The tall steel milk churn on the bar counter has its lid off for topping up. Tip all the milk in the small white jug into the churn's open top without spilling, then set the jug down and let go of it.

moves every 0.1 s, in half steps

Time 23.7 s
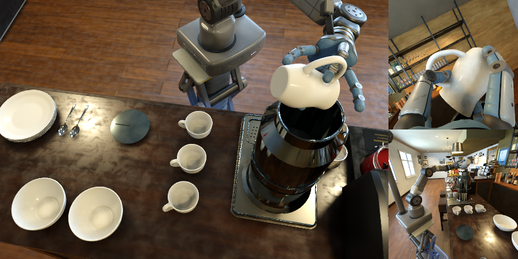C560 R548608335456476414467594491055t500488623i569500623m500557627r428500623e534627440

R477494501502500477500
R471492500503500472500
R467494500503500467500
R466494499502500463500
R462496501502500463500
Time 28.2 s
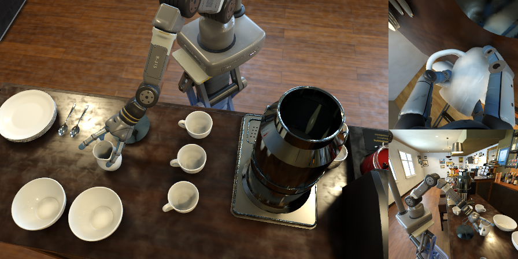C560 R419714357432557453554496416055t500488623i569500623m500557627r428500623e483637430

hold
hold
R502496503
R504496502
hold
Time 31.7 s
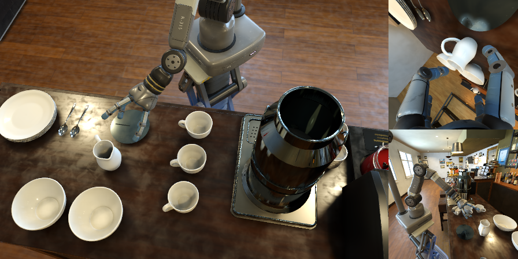C560 R439695371432557453555496416079t500480623i569500623m500572623r428500623e498619447

hold
hold
hold
Rt500487500
Rt500478503
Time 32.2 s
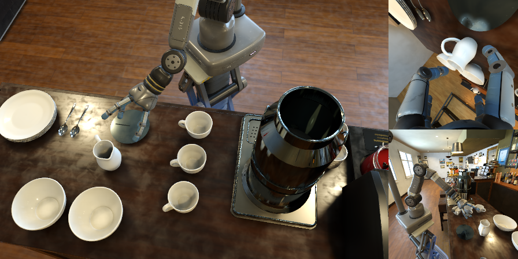C560 R439695371432557453554496416082t500477623i569500623m500573623r428500623e498619447

Rt500476503
R500498500t500477501
Rt500482499
Rt500486499
Rt500490499
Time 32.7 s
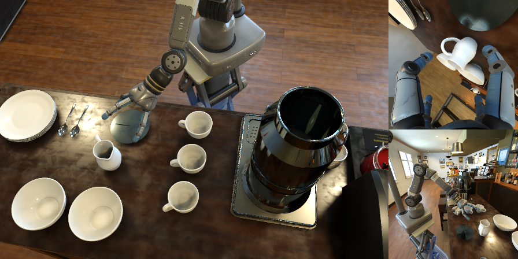C560 R439695370432557453554496416115t500444625i569500623m500573623r428500623e498619447

Rt500491499
Rt500491499
Rt500492499
Rt500492499
Rt500495499
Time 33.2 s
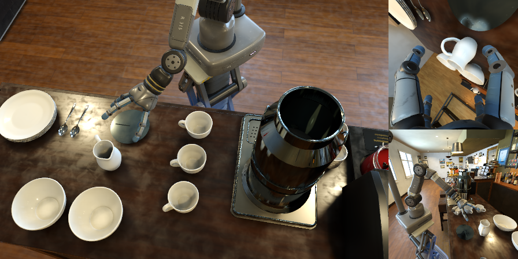C560 R439695370432557453554496416126t500430624i569500623m500573623r428500623e498619447

hold
hold
hold
hold
hold
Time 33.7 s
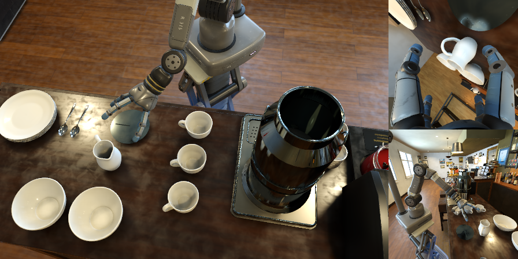C560 R439695370432557453554496416126t500428623i569500623m500573623r428500623e498619447

hold
hold
hold
hold
hold
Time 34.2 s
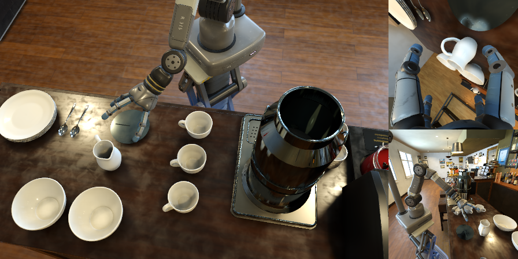C560 R439695370432557453554496416126t500428623i569500623m500573623r428500623e498619447

hold
hold
hold
hold
hold
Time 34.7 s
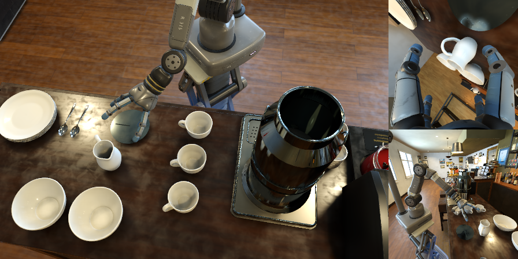C560 R439695370432557453554496416126t500428623i569500623m500573623r428500623e498619447

done
